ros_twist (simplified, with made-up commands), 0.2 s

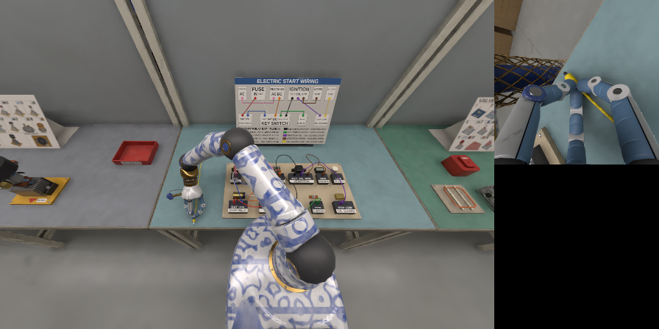R 256 393 15, -68 -3 -73, 73 3 -68, 2, tips 0 -9 146, 9 4 145, -8 4 144. Base. Head 0 55. Camera 12 151 770, 57 0 -82, 0 -100 0

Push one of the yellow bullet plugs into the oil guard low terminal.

twist: {linear: {x: 0.001, y: 0.002, z: 0.032}, angular: {x: 0.00, y: 0.00, z: 0.00}}
gripper: {position: 0.000}
thumb: {thumb_x: 0.000, thumb_y: 0.000, thumb_z: 0.000}
index: {index_x: 0.000, index_y: 0.000, index_z: 0.000}
middle: {middle_x: 0.000, middle_y: 0.000, middle_z: 0.000}
cmd_vel: {linear: {x: 0.000, y: 0.000}, angular: {z: 0.00}}
head: {pan: 0.00, tilt: 0.00}
